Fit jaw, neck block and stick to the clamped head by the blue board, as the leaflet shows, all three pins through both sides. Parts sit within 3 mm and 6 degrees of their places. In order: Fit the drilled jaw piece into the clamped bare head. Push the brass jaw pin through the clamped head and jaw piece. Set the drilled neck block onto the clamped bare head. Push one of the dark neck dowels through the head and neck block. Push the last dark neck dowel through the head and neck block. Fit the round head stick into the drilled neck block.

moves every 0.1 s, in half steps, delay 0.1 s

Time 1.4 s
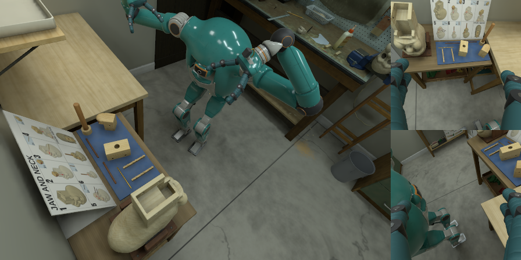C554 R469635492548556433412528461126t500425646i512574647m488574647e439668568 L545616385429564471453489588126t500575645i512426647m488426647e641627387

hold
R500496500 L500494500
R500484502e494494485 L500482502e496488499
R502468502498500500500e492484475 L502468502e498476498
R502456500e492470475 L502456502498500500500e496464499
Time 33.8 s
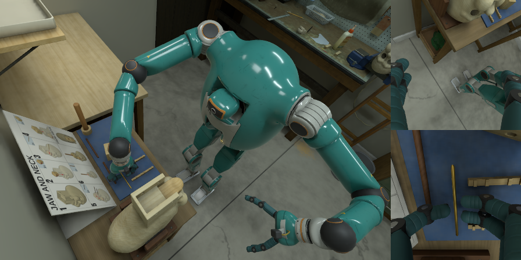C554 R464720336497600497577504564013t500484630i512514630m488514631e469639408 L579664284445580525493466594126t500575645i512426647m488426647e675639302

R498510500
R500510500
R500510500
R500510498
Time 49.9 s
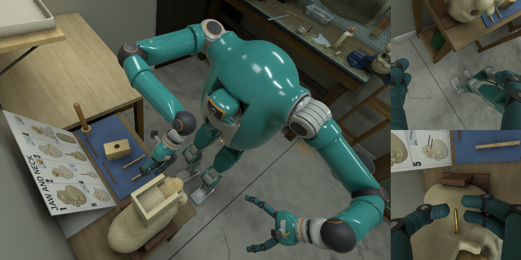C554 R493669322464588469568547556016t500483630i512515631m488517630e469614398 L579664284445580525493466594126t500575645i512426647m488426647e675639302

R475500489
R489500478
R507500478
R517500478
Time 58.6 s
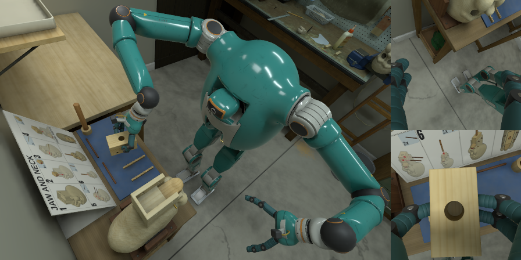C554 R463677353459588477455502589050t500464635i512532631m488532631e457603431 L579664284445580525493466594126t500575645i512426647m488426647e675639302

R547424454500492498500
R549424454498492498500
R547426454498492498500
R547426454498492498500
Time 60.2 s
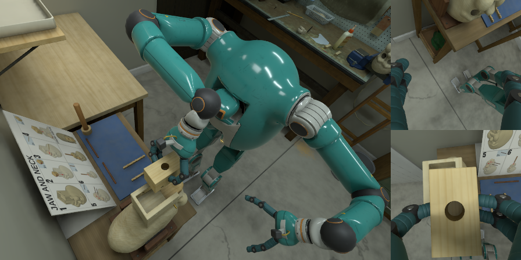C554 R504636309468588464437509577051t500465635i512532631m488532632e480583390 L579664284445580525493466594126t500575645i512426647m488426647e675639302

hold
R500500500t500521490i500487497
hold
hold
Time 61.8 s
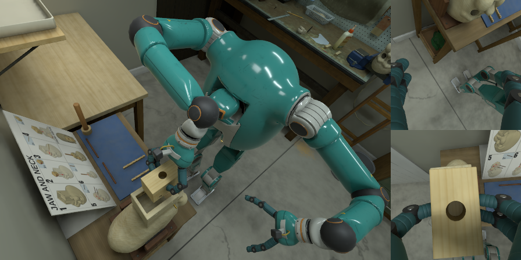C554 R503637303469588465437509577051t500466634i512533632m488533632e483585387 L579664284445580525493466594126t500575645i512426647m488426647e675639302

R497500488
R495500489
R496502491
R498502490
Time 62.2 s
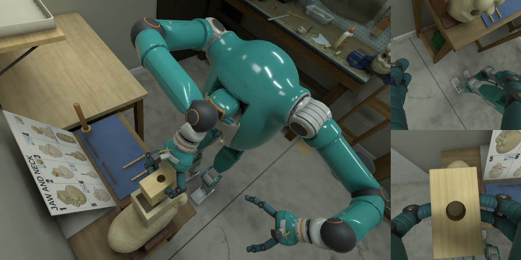C554 R502637300469589465437509577051t500466634i512533632m488533633e484586385 L579664284445580525493466594126t500575645i512426647m488426647e675639302

R500502490
R498502490
R496504493502500500500
R497508497
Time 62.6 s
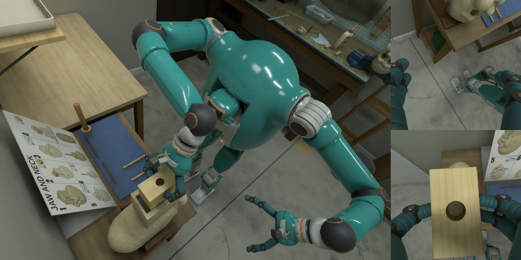C554 R502638298469589465437508577051t500466634i512533632m488533633e485586384 L579664284445580525493466594126t500575645i512426647m488426647e675639302

R498510498
R498510498
R498506500500498502500
R498504502503500503500
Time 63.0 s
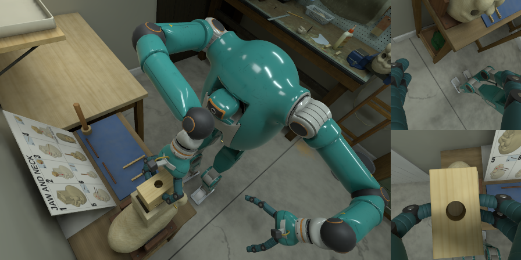C554 R501640298469589466437508577051t500466634i512533632m488533633e485588383 L579664284445580525493466594126t500575645i512426647m488426647e675639302

R500504500505500505500
R501506496508500506500
R501508496508500506500
R501508496507500505500
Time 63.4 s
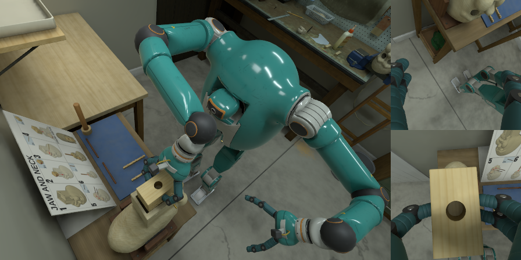C554 R501641297466589470437502577051t500466634i512533632m488533633e487588382 L579664284445580525493466594126t500575645i512426647m488426647e675639302

R502508498505500503500
R502508498
R501510496500500502500
R501510496
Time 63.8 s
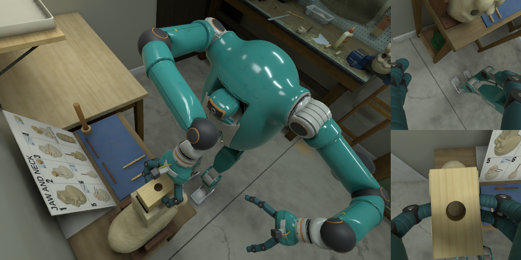C554 R501643297464589473437498578051t500466634i512533632m488533632e490588379 L579664284445580525493466594126t500575645i512426647m488426647e675639302

R500510498
R500510498
R500510498
R502510500
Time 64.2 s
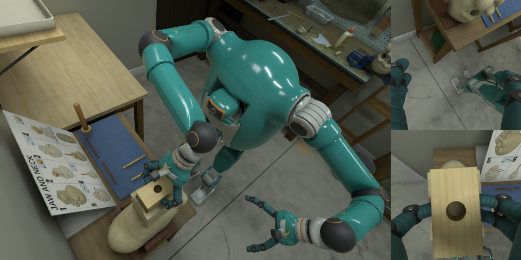C554 R501645296463589473437498578051t500466634i512533632m488533632e490590379 L579664284445580525493466594126t500575645i512426647m488426647e675639302

R502510500
R502510500
R502508500
R502508500
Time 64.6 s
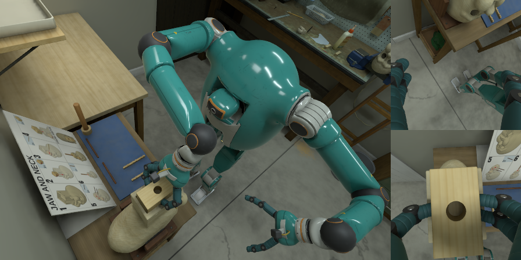C554 R501647296463589473437498578051t500466634i512533632m488533632e490591379 L579664284445580525493466594126t500575645i512426647m488426647e675639302

hold
R500500500
hold
hold
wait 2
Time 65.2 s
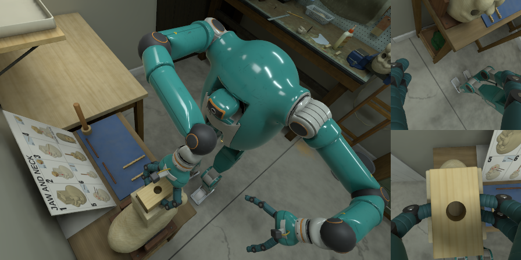C554 R501647296463589473437498578051t500466634i512533632m488533632e490591379 L579664284445580525493466594126t500575645i512426647m488426647e675639302

hold
Rt500512496i500491498m500491498
Rt500502499i500498500m500498500
Rt500500501i500501502m500501502
Rt500498503i500502504m500502504
Rt500498505i500503506m500503506
Rt500496506i500502505m500502505
Rt500499503i500502504m500502504
hold
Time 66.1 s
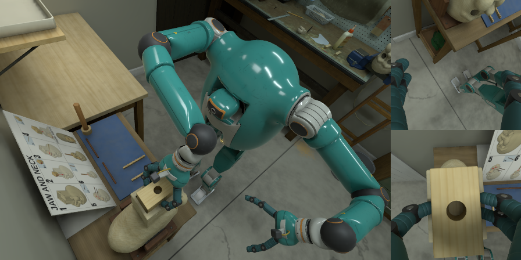C554 R501647296464589473437498577059t500462639i512538638m488537638e490591379 L579664284445580525493466594126t500575645i512426647m488426647e675639302

Rm500503502
Rm500503502
Rt500499500
R498502498m500504502
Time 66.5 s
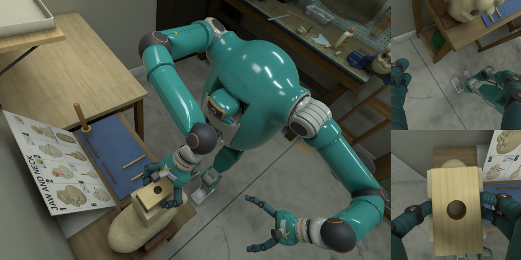C554 R501647296464589473437498577059t500461640i512539640m488537640e490590379 L579664284445580525493466594126t500575645i512426647m488426647e675639302

hold
R498500500
R498498500m500504501
R498492500
R500484500
R500476500t500499500m500499499
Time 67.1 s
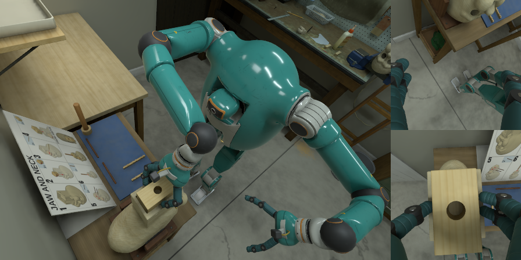C554 R501645296464589473437498577062t500461640i512539640m488541641e490590379 L579664284445580525493466594126t500575645i512426647m488426647e675639302

R500472498t500499499m500498499
R500466498
R497460505
R489460515
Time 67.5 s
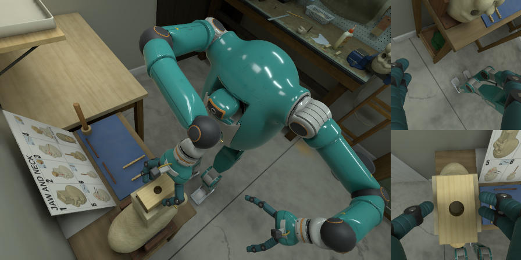C554 R501639296464589473437498577062t500460639i512539640m488539640e491587379 L579664284445580525493466594126t500575645i512426647m488426647e675639302

R486470520
R492486512
R498496502
hold
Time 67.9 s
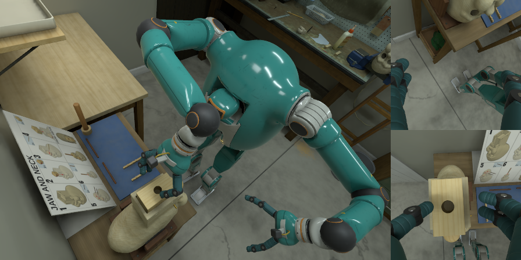C554 R499633299464589473437498577062t500460639i512539640m488539640e488583382 L579664284445580525493466594126t500575645i512426647m488426647e675639302

R500500500
R494502510502496502500t500503496i500494491m500493491
R478504528506488501500t500511490i500488490m500488490
R462506548511480502500t500511491i500489492m500489492
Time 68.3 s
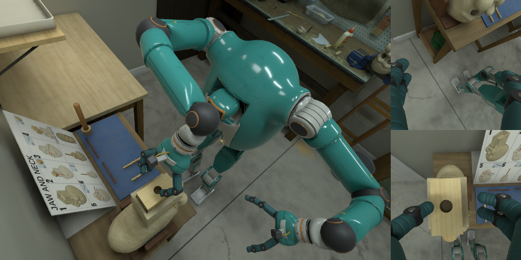C554 R498633301464589473435497576055t500462637i512534636m488534636e488583383 L579664284445580525493466594126t500575645i512426647m488426647e675639302

R449506563515472501500i500490497m500490497
R443508573516468500500t500503498i500488499m500488499
R443512573516468500500t500502500i500493500m500493500
R446518568517468502500t500503500i500495500m500495500
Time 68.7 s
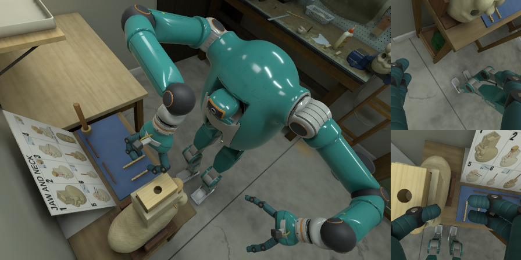C554 R487635315469592475420489559032t500472629i512521630m488521630e476583395 L579664284445580525493466594126t500575645i512426647m488426647e675639302

R444526562517468502500t500504500i500497500m500497500
R445536556515468501500t500508500m500497500
R446546551512466499500t500506500
R447554547512466499500t500505500
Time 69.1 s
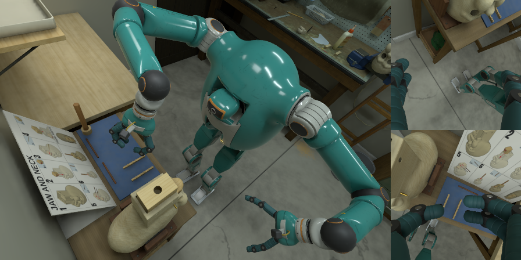C554 R476642329473594478408483536022t500478629i512517630m488517630e466586409 L579664284445580525493466594126t500575645i512426647m488426647e675639302

R448560543512466499500t500499500
R449566538512466499500t500502499i500497499m500497499
R451570538512466499500t500500499i500500501m500499500
R451570536512466499500t500503499i500498499m500498499
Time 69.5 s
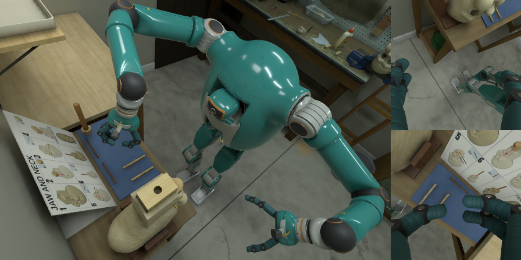C554 R464656338479596480402481510018t500480629i512516630m488515630e460594420 L579664284445580525493466594126t500575645i512426647m488426647e675639302

R449570536510466500500t500502501i500501501m500501501
R449570538510466498500i500501500
R451570538512466497500
R449570536512464499500m500501500
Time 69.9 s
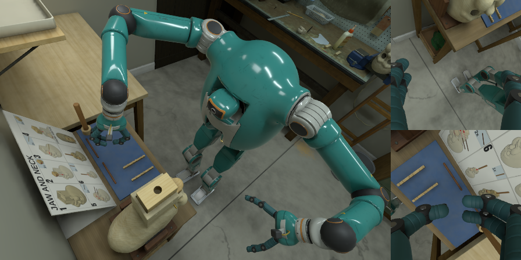C554 R453671347485598484403482483017t500482629i512516630m488516631e457602428 L579664284445580525493466594126t500575645i512426647m488426647e675639302

R451570536510464500500
R449572538510466500500
R451574536510466500500
R452576532510468500500
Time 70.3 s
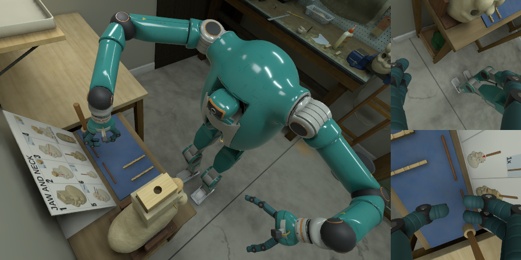C554 R442687355489599489411485457017t500483630i512517630m488516631e456609432 L579664284445580525493466594126t500575645i512426647m488426647e675639302

R457578526508472498500e503534493
R465578518506478499500
R474574510504484501500
R481572504504490501500
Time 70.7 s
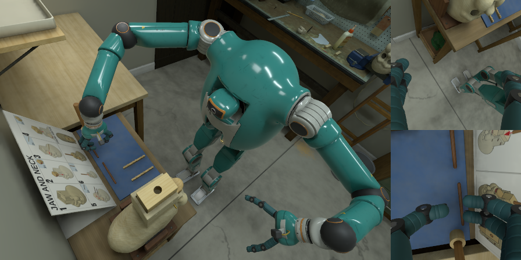C554 R434704361492599493421489440017t500483630i512517630m488516631e457617431 L579664284445580525493466594126t500575645i512426647m488426647e675639302

R485562499
R491550498500498500500
R493532497
R498518498
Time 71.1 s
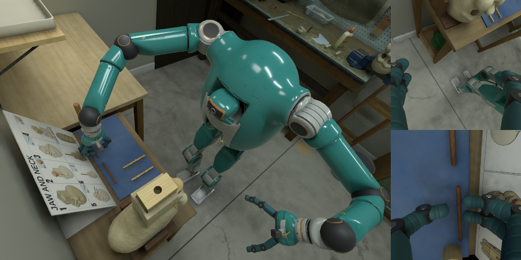C554 R431716361492600494423490437017t500483630i512517630m488516631e459626427 L579664284445580525493466594126t500575645i512426647m488426647e675639302

hold
R500502500
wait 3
R498504498
R495508497
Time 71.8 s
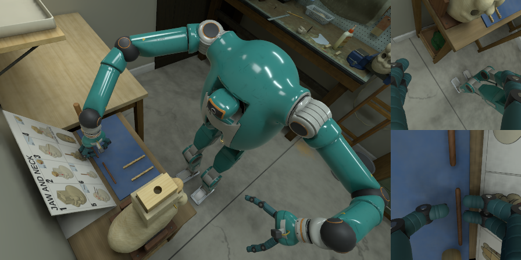C554 R430718360492599494423490437017t500483630i512517630m488516631e459628426 L579664284445580525493466594126t500575645i512426647m488426647e675639302

R497510497
R499508496
R500510498
R498510500
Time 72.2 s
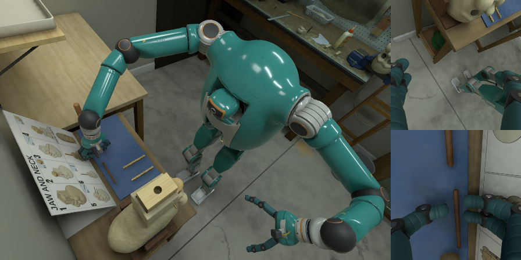C554 R430720360492599494423490437017t500483630i512517630m488516631e460629425 L579664284445580525493466594126t500575645i512426647m488426647e675639302

R498510500
R500510498
R500510498
R500508498
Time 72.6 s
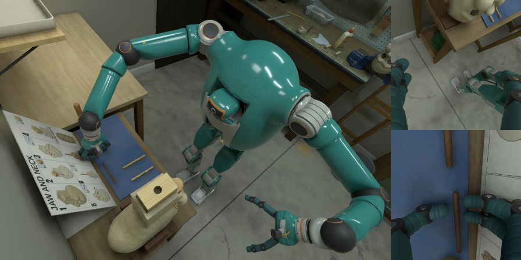C554 R429722360492599494423490437017t500483630i512517630m488516631e461631424 L579664284445580525493466594126t500575645i512426647m488426647e675639302

R500508500
R500500500
hold
Rt500499501
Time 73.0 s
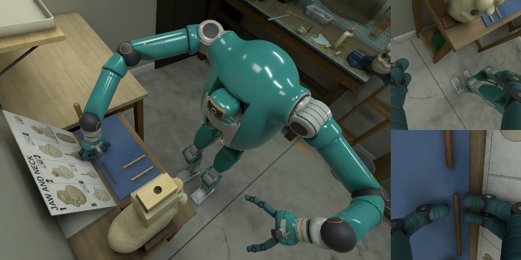C554 R430723360492599494423490437016t500483629i512517630m488516631e461631424 L579664284445580525493466594126t500575645i512426647m488426647e675639302

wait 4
R500502500
hold
hold
Rt500505500i500495500m500495500
hold
Ri500495500m500495500
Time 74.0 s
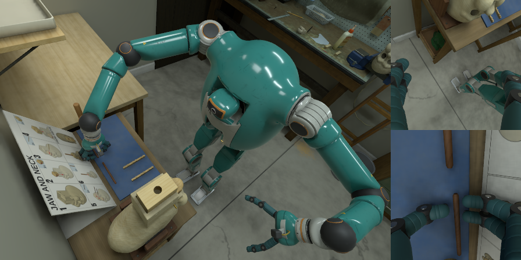C554 R430723360492599494423490437013t500484629i512515631m488514631e461631424 L579664284445580525493466594126t500575645i512426647m488426647e675639302

Rt500503500i500495500m500495500
Rt500503500i500495500m500495500
Rt500503500i500495500m500495500
Rt500501500i500495500m500499500
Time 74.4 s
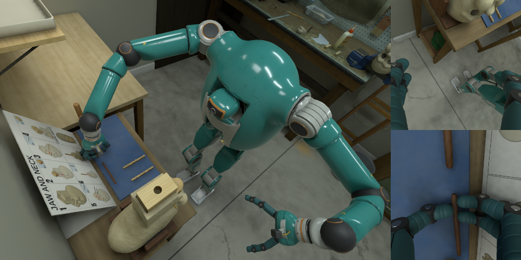C554 R429723360492599494423490437004t500488629i512509631m488509631e461631424 L579664284445580525493466594126t500575645i512426647m488426647e675639302

R500502500t500500499i500499499m500499499
R500504500t500502498i500499498m500497498
Rt500503498i500499498
Ri500498499
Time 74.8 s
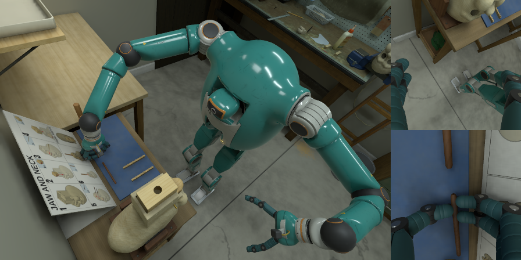C554 R429723359492599494423490437003t500488629i512508630m488508631e461631424 L579664284445580525493466594126t500575645i512426647m488426647e675639302

hold
hold
hold
R500490500
R500480500
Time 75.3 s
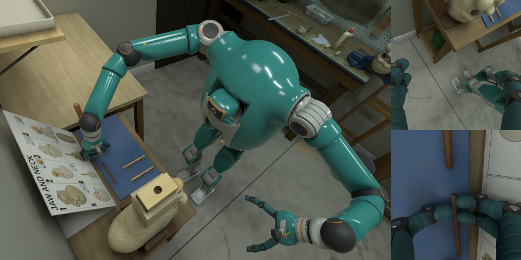C554 R429723359492599494423490437003t500489629i512508630m488508631e461631424 L579664284445580525493466594126t500575645i512426647m488426647e675639302

R502464502498504498500t500503499m500497499
R508454500498512498500i500497499
R512456497496524499500t500504498
R515466493493532497500t500505497i500496498m500496498
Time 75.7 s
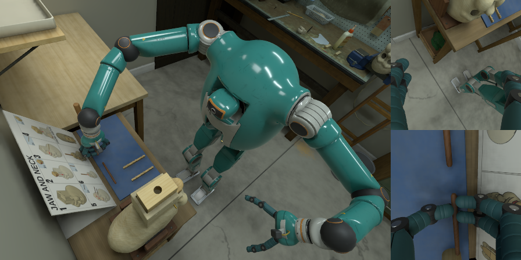C554 R430716360492599493421489440002t500489629i512508630m488508631e459627427 L579664284445580525493466594126t500575645i512426647m488426647e675639302

R514472491491536496500
R514472491491536496500t500506496i500495497m500495497
R514472491493536495500
R514472491493536495500
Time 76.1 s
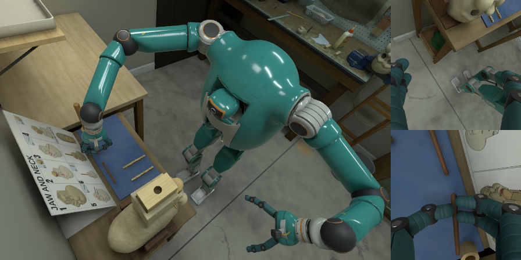C554 R434709358492599489408488463002t500489629i512508630m488508631e458623430 L579664284445580525493466594126t500575645i512426647m488426647e675639302

R516474490491536496500t500508496i500494497m500494497
R516474490491536498500
R514472491493536497500
R514472491493536495500
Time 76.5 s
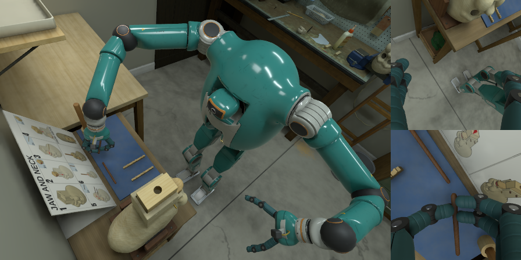C554 R437703355491598485401489490002t500489629i512508631m488508631e457620432 L579664284445580525493466594126t500575645i512426647m488426647e675639302

R517474492493538495500
R517474492491538496500
R514472491491536498500
R514472491493536497500
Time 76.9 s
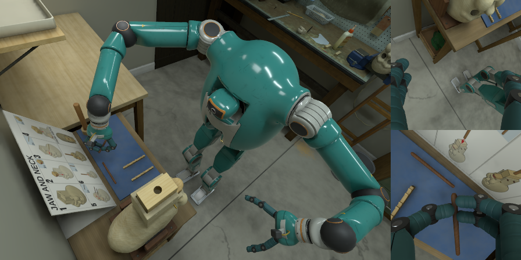C554 R440697353489598481402493519002t500489630i512508631m488508631e457617434 L579664284445580525493466594126t500575645i512426647m488426647e675639302

R516474490493536495500
R516474490491536496500
R514472491491536498500e500482500
R514472491493536497500
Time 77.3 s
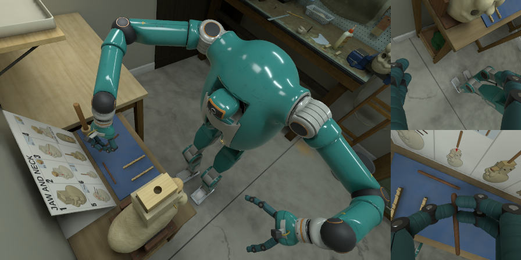C554 R444691351486597479411497545002t500489630i512508631m488508631e456615435 L579664284445580525493466594126t500575645i512426647m488426647e675639302

R516474490493536495500
R516476490493536495500
R514472489491536498500
R516472488491536496500
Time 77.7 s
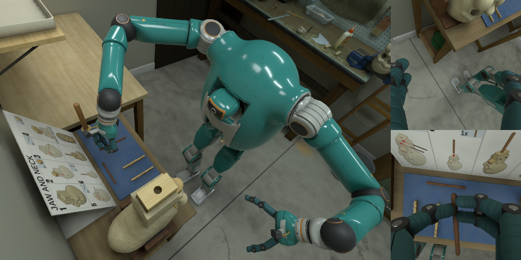C554 R447685349482596477427503568002t500489630i512508631m488508631e456612434 L579665284445580525493466594126t500575645i512426647m488426647e675639302

R516474490491536496500
R516474488491536496500
R516474488490536494500
R516476488490536494500
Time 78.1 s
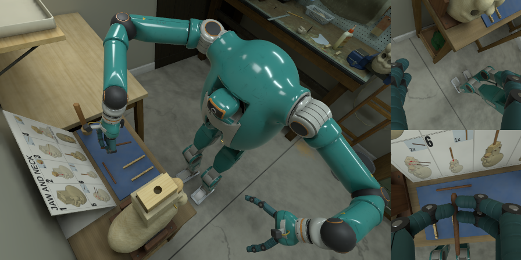C554 R450679346479595476448510585001t500489630i512508631m488508631e457610433 L579664284445580525493466594126t500575645i512426647m488426647e675639302

R515476486491536496500
R515476484490536494500
R517476484490536494500
R517476486488536494500
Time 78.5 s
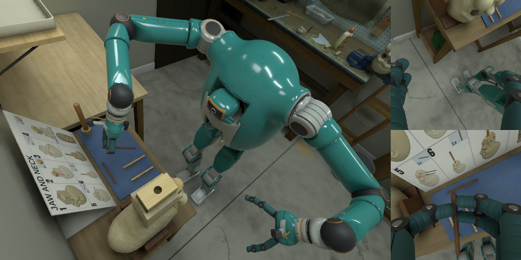C554 R454673343476594475473519595001t500489630i512508631m488508631e457609431 L579664284445580525493466594126t500575645i512426647m488426647e675639302

R515476484488534494500e501490487
R515478484488534494500e503490485
R516478482488534492500e502494483
R516478482486534493500
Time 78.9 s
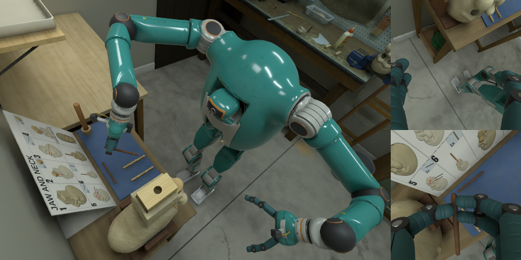C554 R457668340473593473500527596001t500489630i512508631m488508631e457608427 L579664284445580525493466594126t500575645i512426647m488426647e675639302

R514480482486534493500
R514476480486534493500
R516478480486534493500
R516480480486534493500
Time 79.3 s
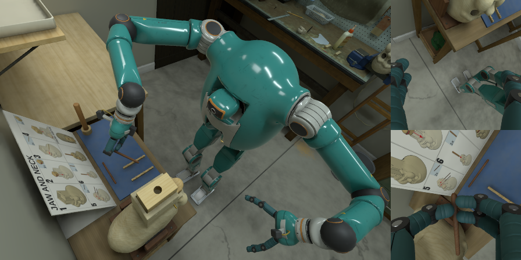C554 R460663336471591471526537589001t500489630i512508631m488508631e458607424 L579664284445580525493466594126t500575645i512426647m488426647e675639302

R516480480486534493500
R516480480486534493500
R516480480486534493500
R519480477488534492500
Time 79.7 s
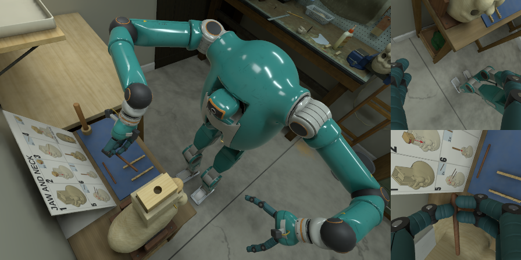C554 R464659331468590469550544575001t500489630i512508631m488508631e459607420 L579664284445580525493466594126t500575645i512426647m488426647e675639302

R522482472488528494500
R528484469491522496500
R523492474495514497500
R514498482
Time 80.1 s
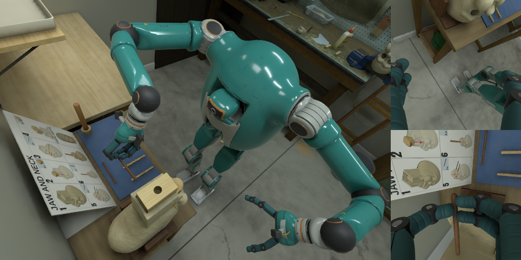C554 R469655325465588469566547559001t500489630i512508631m488508631e462607412 L579664284445580525493466594126t500575645i512426647m488426647e675639302

hold
hold
hold
R502500498500500502500
